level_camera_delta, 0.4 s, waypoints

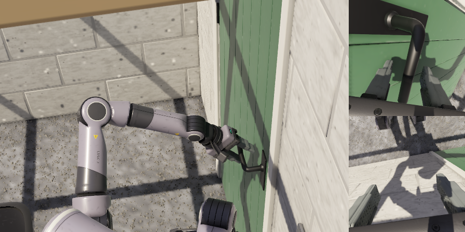R 20 1175 622, 0 100 0, -13 0 99, 94. L 119 1393 1116, 70 71 9, -71 70 -10, 47. Camera 2405, -5 73 68, 100 7 0

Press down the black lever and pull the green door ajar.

R500500500 L505505501499501499456
